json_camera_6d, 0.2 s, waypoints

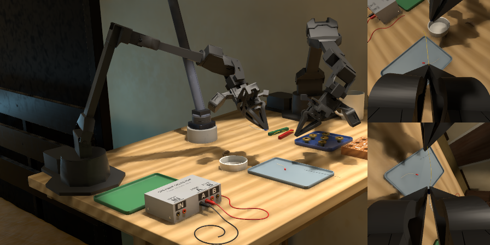R 222 11 1575, 41 84 -35, 1 -39 -92, 3. L 318 30 1569, -59 80 13, 4 -13 99, 0. Camera 565, -6 -96 -27
{"right": {"position": [0.222, 0.011, 1.575], "rotation": [0.910, -0.377, 0.173, 0.014, -0.388, -0.922], "gripper": 0.003}, "left": {"position": [0.318, 0.030, 1.569], "rotation": [-0.809, -0.586, -0.045, 0.041, -0.132, 0.990], "gripper": 0.000}}

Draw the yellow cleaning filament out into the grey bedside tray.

{"right": {"position": [0.222, 0.011, 1.575], "rotation": [0.910, -0.377, 0.173, 0.014, -0.388, -0.921], "gripper": 0.000}, "left": {"position": [0.338, 0.033, 1.569], "rotation": [-0.808, -0.588, -0.046, 0.041, -0.134, 0.990], "gripper": 0.000}}
